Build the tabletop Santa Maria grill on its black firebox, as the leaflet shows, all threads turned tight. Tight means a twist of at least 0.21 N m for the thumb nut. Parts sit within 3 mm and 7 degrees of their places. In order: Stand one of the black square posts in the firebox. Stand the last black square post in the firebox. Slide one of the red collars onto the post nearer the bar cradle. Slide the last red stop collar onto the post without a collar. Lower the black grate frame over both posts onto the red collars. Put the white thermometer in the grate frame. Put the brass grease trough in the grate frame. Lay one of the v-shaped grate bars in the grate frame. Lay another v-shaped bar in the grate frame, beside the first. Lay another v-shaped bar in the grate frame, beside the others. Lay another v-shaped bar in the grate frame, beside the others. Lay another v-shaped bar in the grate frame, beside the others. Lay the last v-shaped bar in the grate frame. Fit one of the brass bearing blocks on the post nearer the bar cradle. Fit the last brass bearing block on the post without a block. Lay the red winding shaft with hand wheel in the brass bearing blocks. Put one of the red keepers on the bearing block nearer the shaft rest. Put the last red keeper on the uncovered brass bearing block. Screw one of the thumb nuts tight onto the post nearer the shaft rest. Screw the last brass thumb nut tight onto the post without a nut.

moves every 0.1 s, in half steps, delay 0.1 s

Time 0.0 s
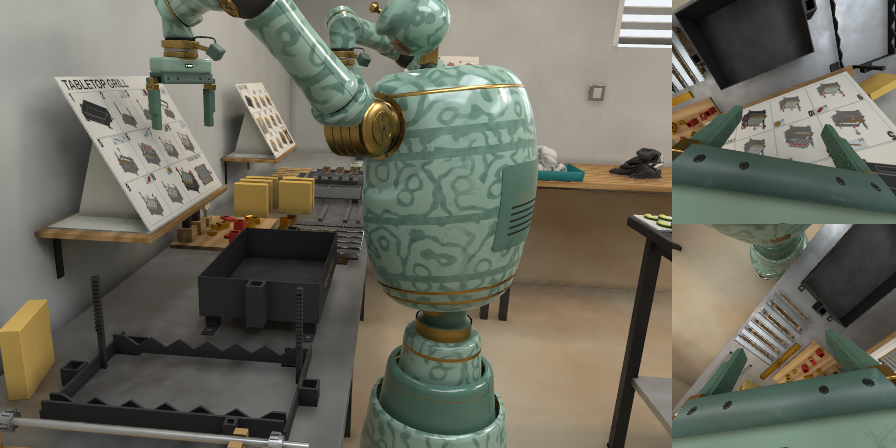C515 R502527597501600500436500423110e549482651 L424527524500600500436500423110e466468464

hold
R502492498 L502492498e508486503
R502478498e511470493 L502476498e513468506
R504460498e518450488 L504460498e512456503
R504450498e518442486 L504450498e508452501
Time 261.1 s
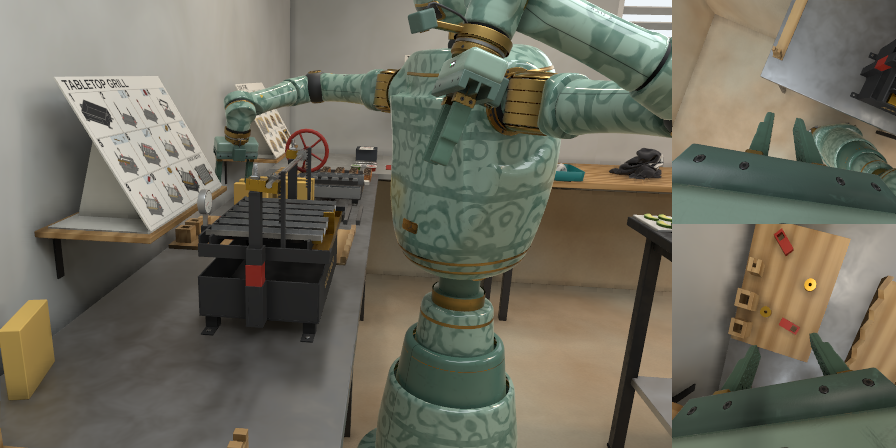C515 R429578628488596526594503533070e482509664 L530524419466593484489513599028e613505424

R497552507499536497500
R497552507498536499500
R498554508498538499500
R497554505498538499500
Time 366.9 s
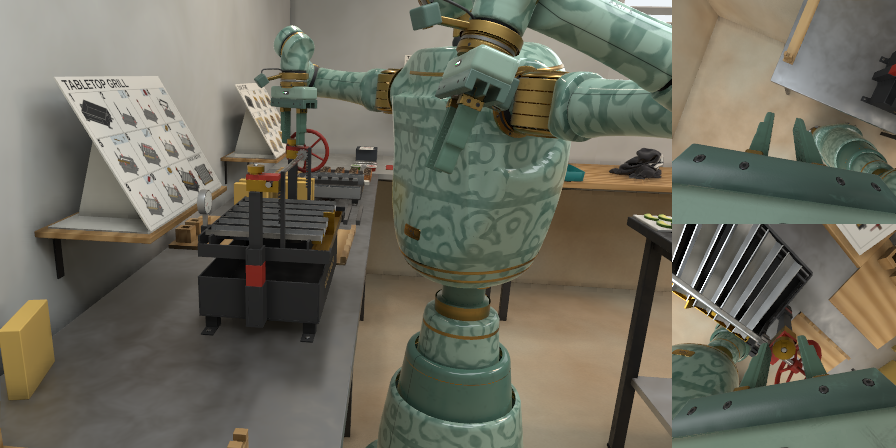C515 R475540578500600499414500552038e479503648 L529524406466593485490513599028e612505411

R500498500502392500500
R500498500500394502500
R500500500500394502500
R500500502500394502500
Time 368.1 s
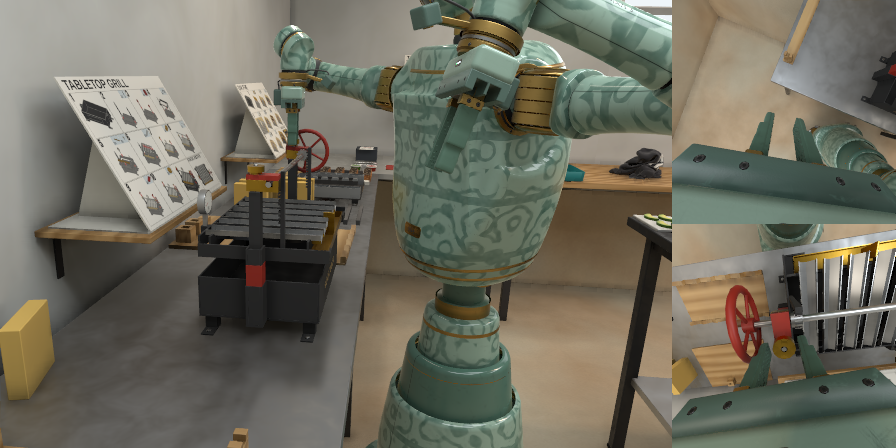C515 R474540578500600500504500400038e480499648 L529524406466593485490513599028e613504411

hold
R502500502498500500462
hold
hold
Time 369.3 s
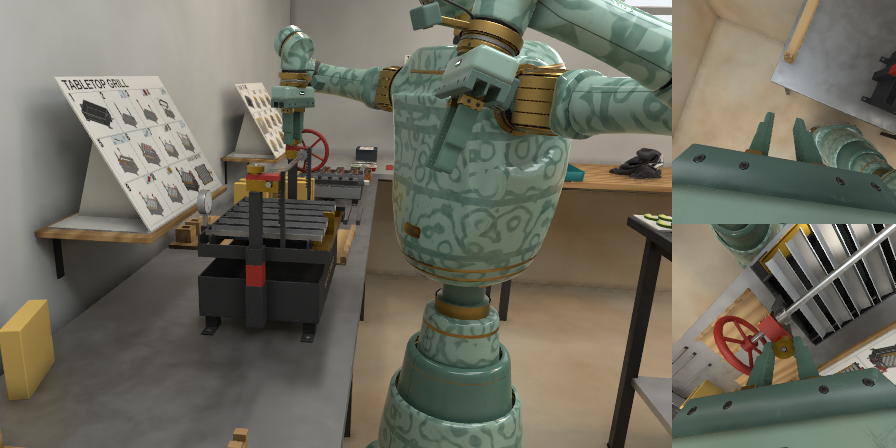C515 R474540578500600500431500428027e479501648 L529524406466593485490513599028e613504411

R500500500500606498500
R502500500498608498500
R502500500498606498500e502498504
R502500500500606498500
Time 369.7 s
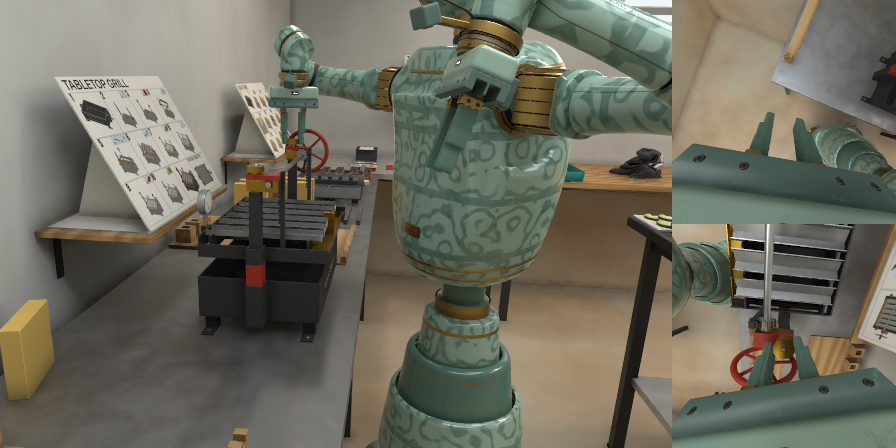C515 R474540578500600500400500498027e479502648 L529524406466593485490513599028e613504411

R502500500500606498500
R502500500498608498500
R502498500498608498500
R500498500498608496500
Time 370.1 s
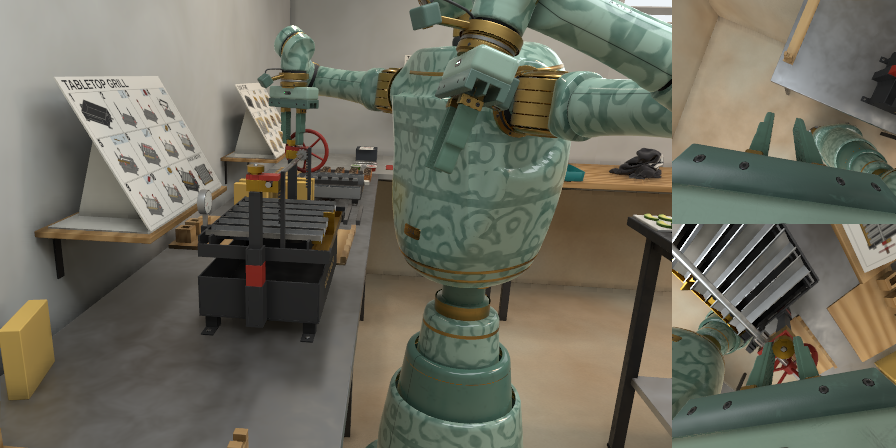C515 R474540578499600500428500569027e479503648 L529524406466593485490513599028e613504411

R500498500498606496500
R502498498498608498500
R502498498498608498500
R502498500498606498500
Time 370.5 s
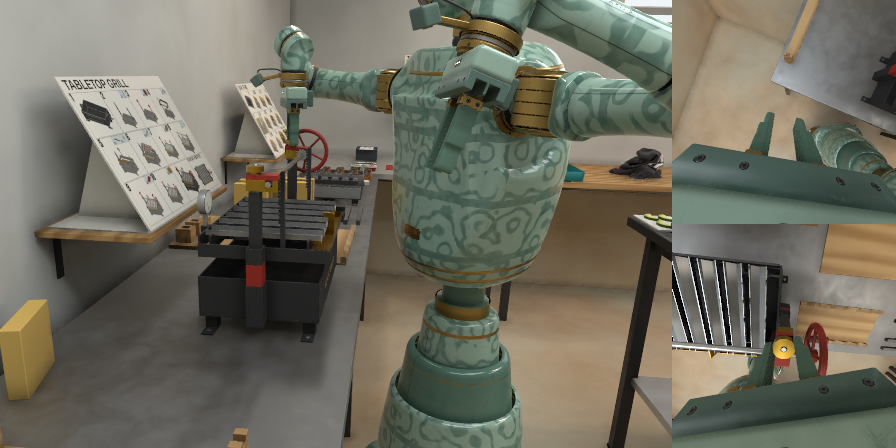C515 R474540578499600500498500600027e478505647 L528524406466593485490513599028e613504411

R500498500498606498500
R500498500498608498500
R500498500498608498500
R502498500498608498500
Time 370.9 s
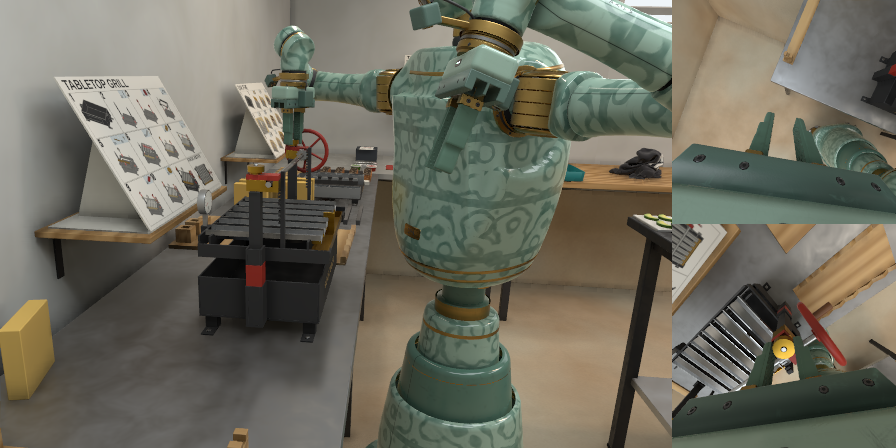C515 R474540578500600500569500572027e478507647 L529524406466593485490513599028e613504411

R502498500498606498500
R502498500498608498500
R502498500500608498500
R502498500500608498500
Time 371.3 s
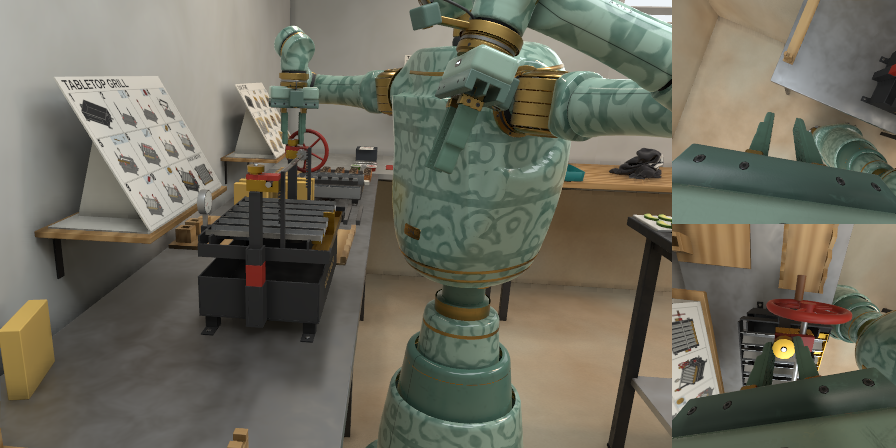C515 R474540578499600500600501503027e477510646 L528524406466593485490513599028e613504411

R502498500500608498500e496508498
R502498500498600498511
R502498500498564496500
hold
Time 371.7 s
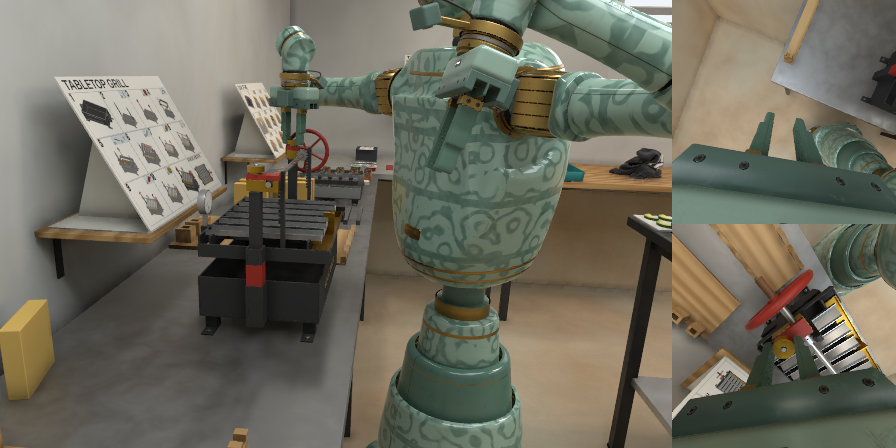C515 R474540578499600500576501435038e476512645 L529524406466593485490513599028e612505411

hold
R500500500500492500500
R500500500500456502500
R500500500500416502500
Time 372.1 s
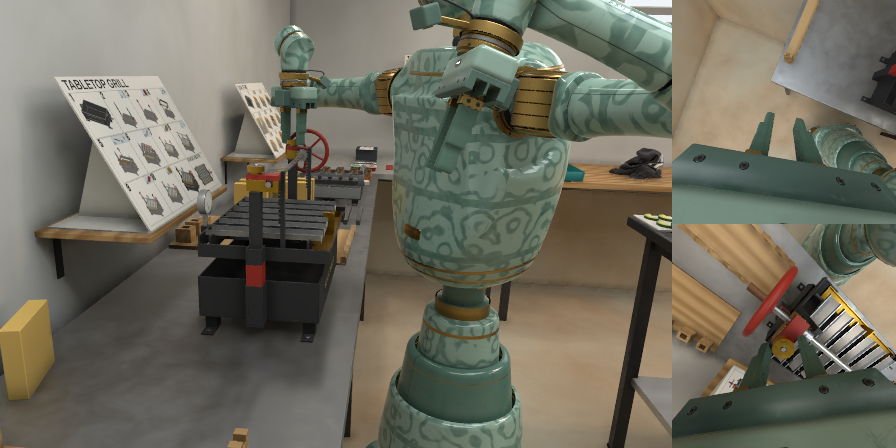C515 R474540578500600500577500436038e476511645 L529524406466593485490513599028e612505411

R502500502500396502500
R500498502500392502500
R500498500502392502500
R500500500502394502500
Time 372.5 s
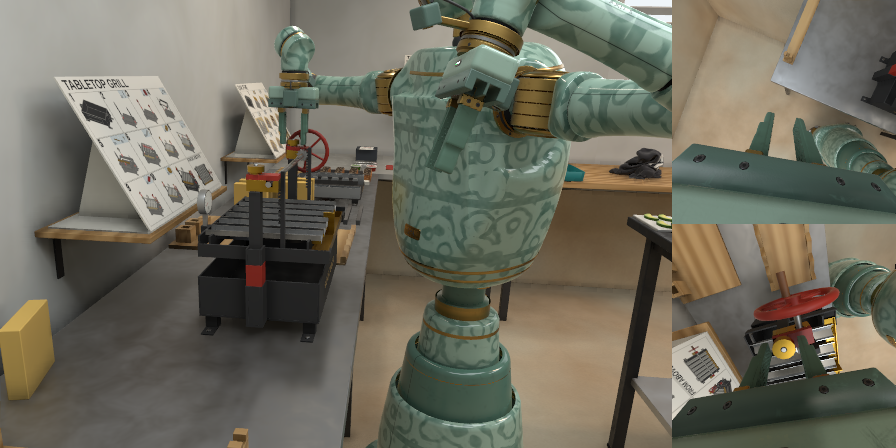C515 R474540578500600499600500505038e477509646 L529524406466593485490513599028e612505411

R500500500500394502500
R500500500500392502500
R502498500500392502500
R502498500500392502500
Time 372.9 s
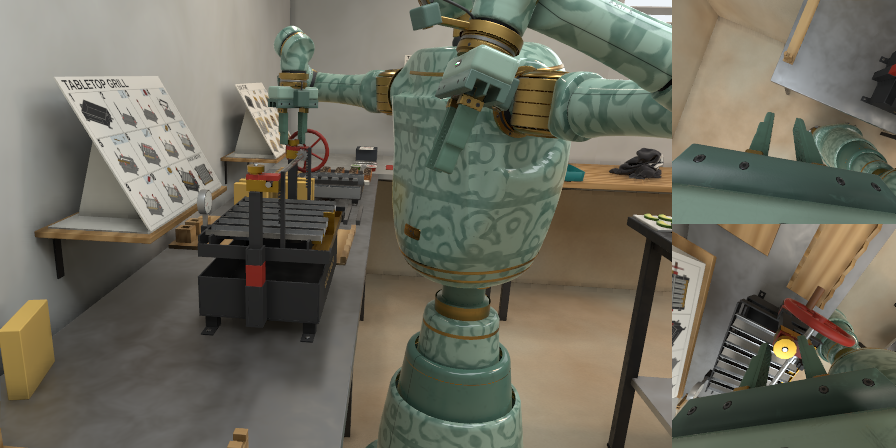C515 R474540578500600499567501574038e478507647 L529524406466593485490513599028e612505411

R500500500500394502500
R500500502502394500500
R500500502502394502500
R500500500500394502500
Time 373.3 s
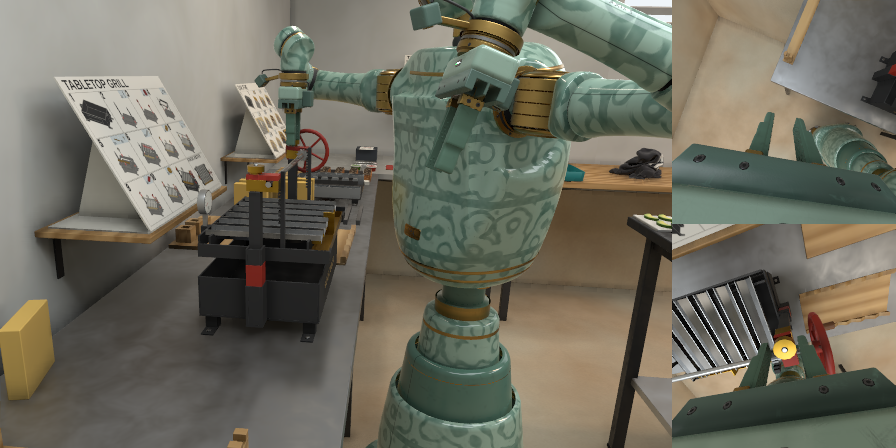C515 R474540578500600500495500600038e478505647 L529524406466593485490513599028e612505411

R502498500500394502500
R502498500500392500500
R500500500500392500500
R500500500500392502500
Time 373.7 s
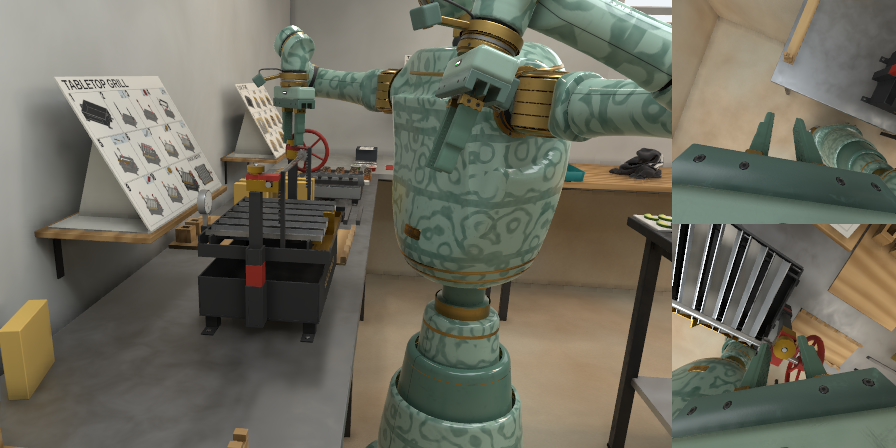C515 R475540578501600500426501567038e479504647 L529524406466593485490513599028e612505411

R500500502500394502500
R500498502500392502500
R500498500500392500500
R502500500502394500500
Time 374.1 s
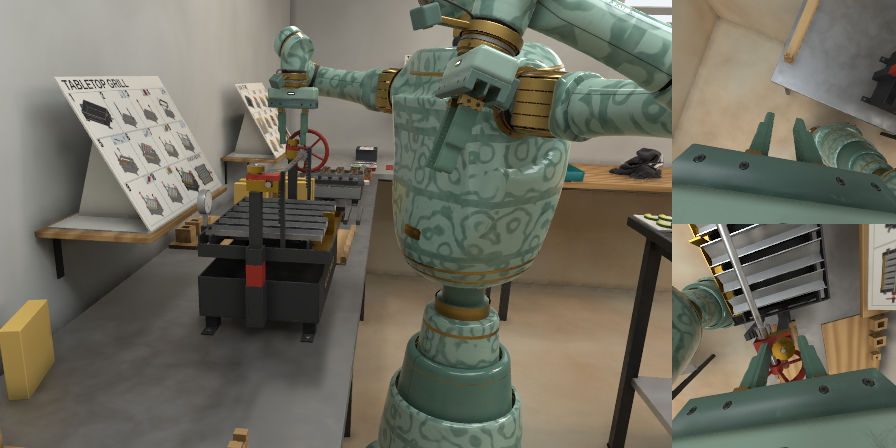C515 R474540578500600500400500495038e479502648 L529524406466593485490513599028e612505411

R500500500502394502500
R500500502500392502500
R500498502500392500500
R500500500500394500500
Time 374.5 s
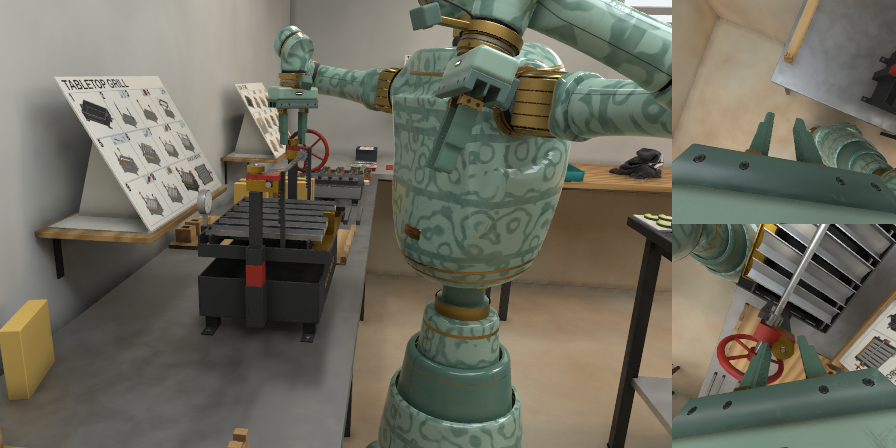C515 R474541578500600500433500426038e479501648 L529524406466593485490513599028e612505411

R500500500500394502500e502488504
R502500500500400502500
R502498502500436500500
R500500502502476500500
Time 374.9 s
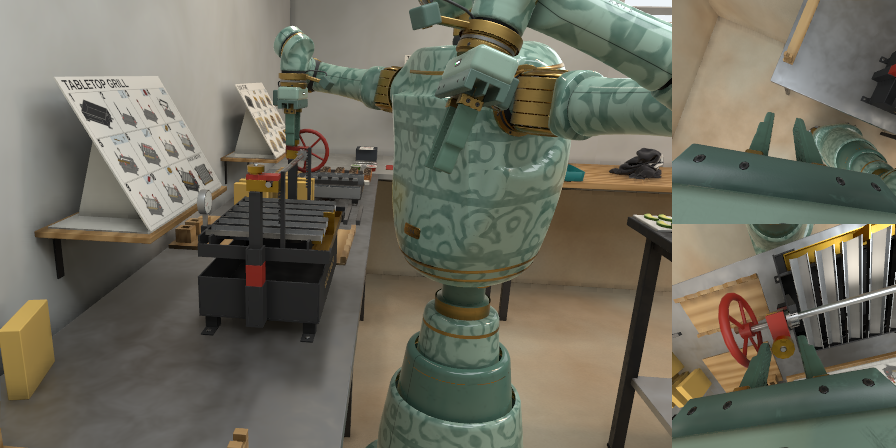C515 R475541578500600500500500400038e480500648 L529524406466593485490513599028e613504411

hold
hold
R502498500500500500462
hold
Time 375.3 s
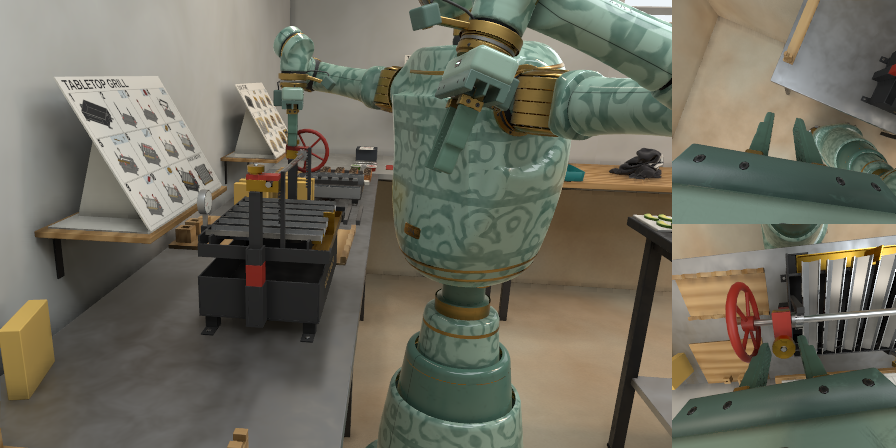C515 R474541578500600501504501400037e480500648 L529524406466593485490513599028e613504411

hold
hold
R500498500498508500500
R500498500498546500500
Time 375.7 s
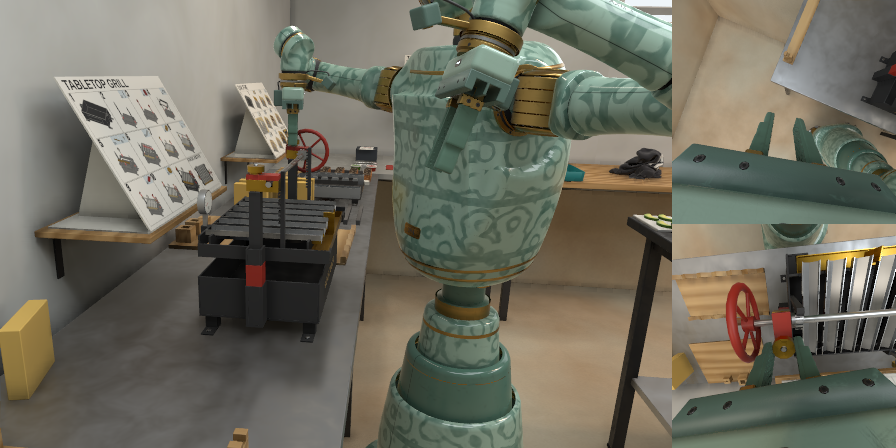C515 R474541578500600500504500400028e480500648 L529524406466593485490513599028e613504411

R502498500498588500500
R502498500500608500500
R500498500498612498500
R500498500498614498500
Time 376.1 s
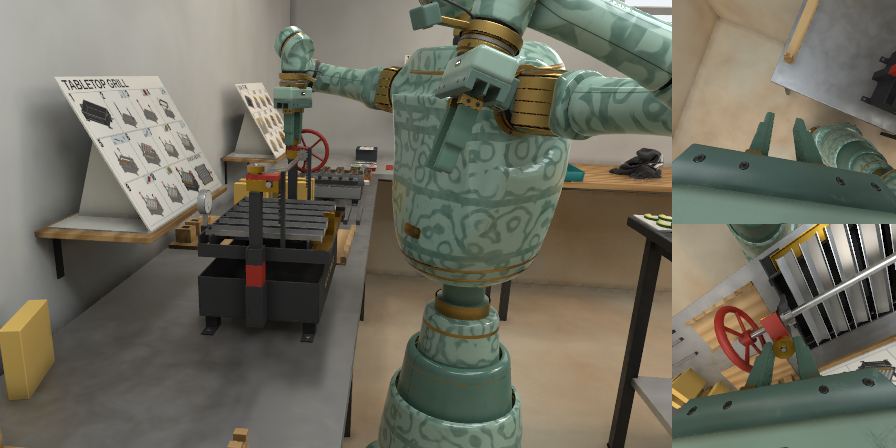C515 R474541578500600500444500417028e479501648 L528524406466593485490513599028e613504411

R502498500500614498500
R502498500500612500500
R502498500500612500500
R500498500498612498500e500500498
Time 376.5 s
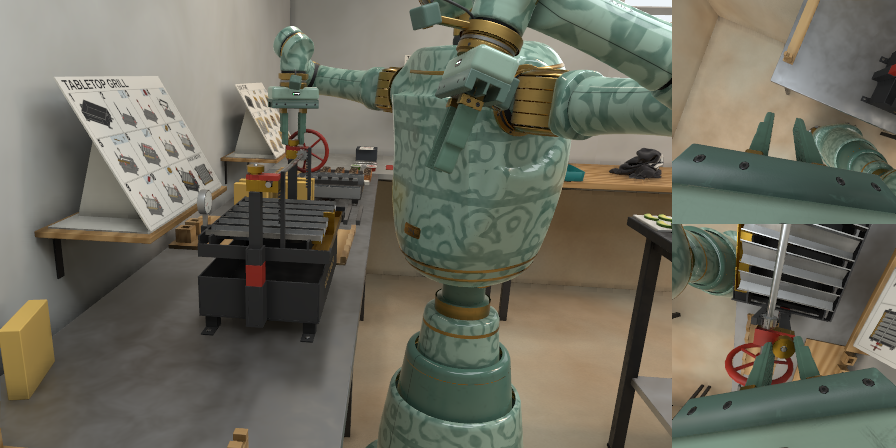C515 R474541578500600500401500485028e479503648 L528524406466593485490513599028e613504411

R500498500498612498500
R502498500498612498500
R502498500500612498500
R502498500500612498500
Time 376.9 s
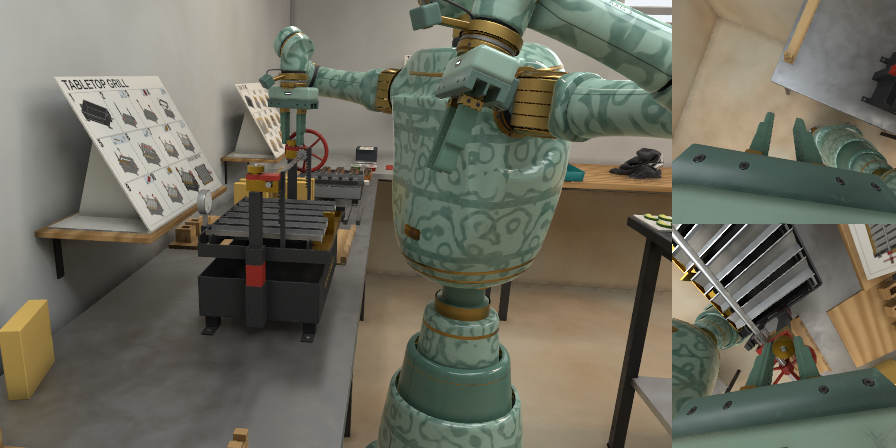C515 R474541578500600499422500563028e479504648 L528524406466593484490513599028e612505411

R500498498500612498500
R500498498498612500500
R500498500498614500500
R502498500498612498500
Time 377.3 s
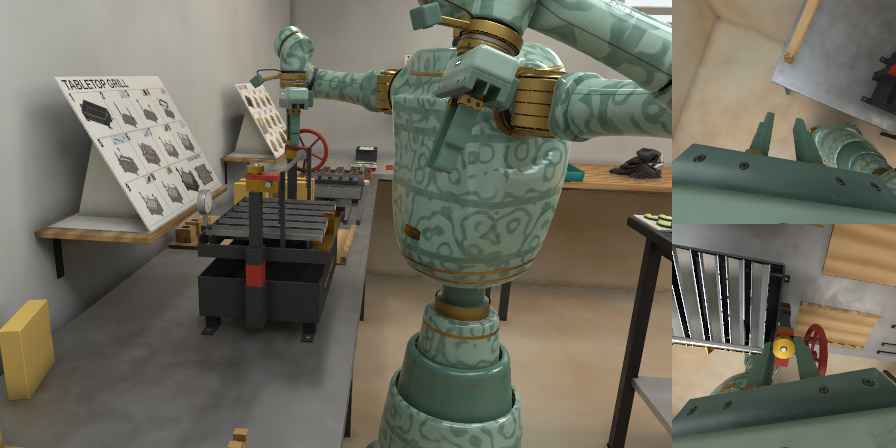C515 R474541578500600499493501600028e478506647 L528524406466593485490513599028e612505411

R500498500500612498500
R500498500500612498500e498502498
R500498500500612500500
R502498500500614498500
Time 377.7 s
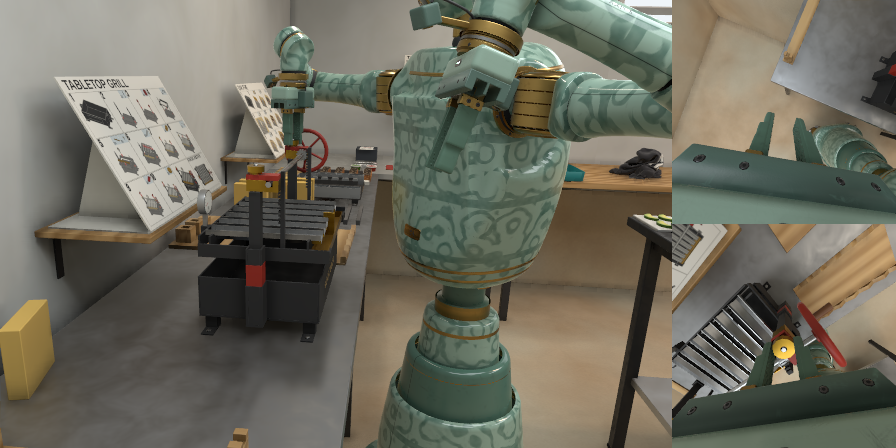C515 R474541578500600499568501573027e478507647 L528524406466593485490513599028e612505411

R502498500498614498500
R502498500498612498500
R502498500500612498500
R502498500500614498500
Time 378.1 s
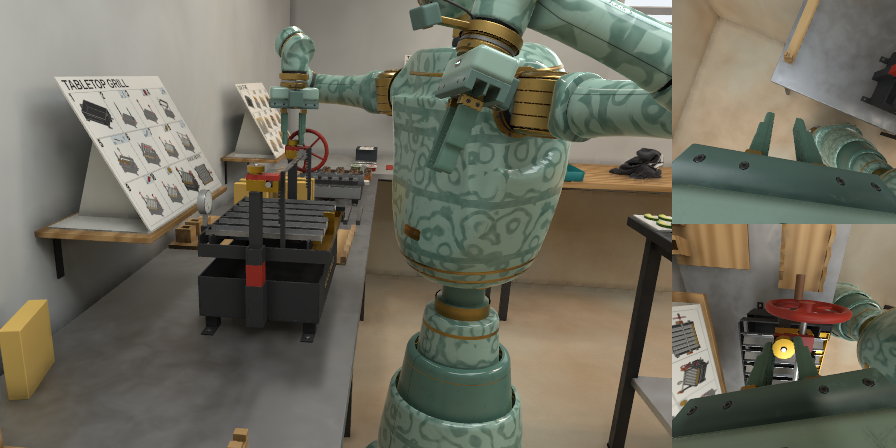C515 R474541578499600500600501499027e477509646 L528524406466593485490513599028e612505411

R502498500498606496511
R502498500498566496500
R500500500500526498500
R500500500
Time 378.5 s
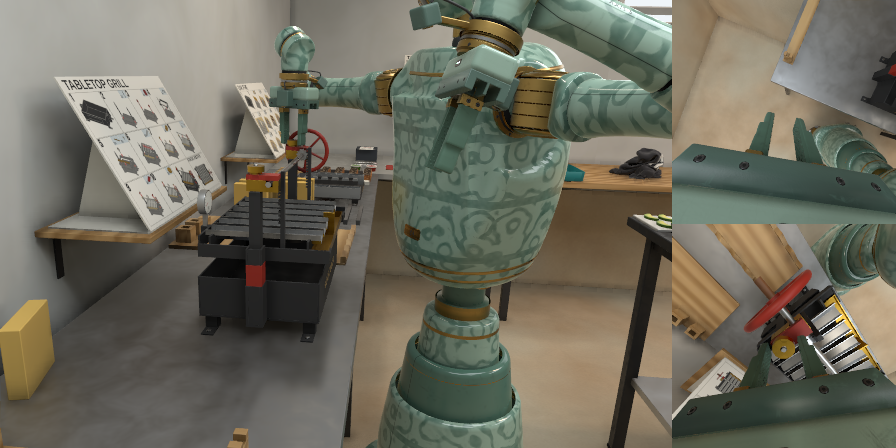C515 R474540578499600500582500442038e476511645 L529524406466593485490513599028e612505411

R502500500500492500500
R502500502500456500500
R500500502500416502500
R500498500500396502500
